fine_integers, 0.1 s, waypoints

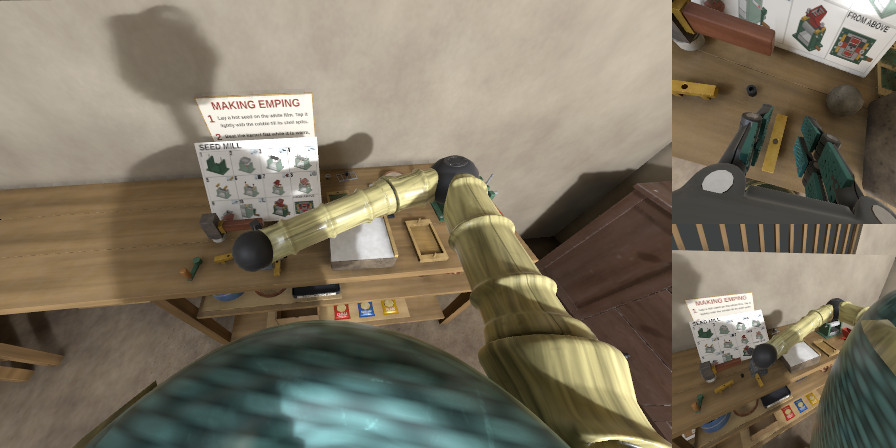R 479 260 84, 53 17 -83, 29 -96 -1, 40. Camera 126 11 675, 63 10 -77, 15 -99 0
47945,25968,8367,-28896,-4156,-8696,3988

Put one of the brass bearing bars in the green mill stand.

48040,26037,7707,-28924,-4262,-8637,4000
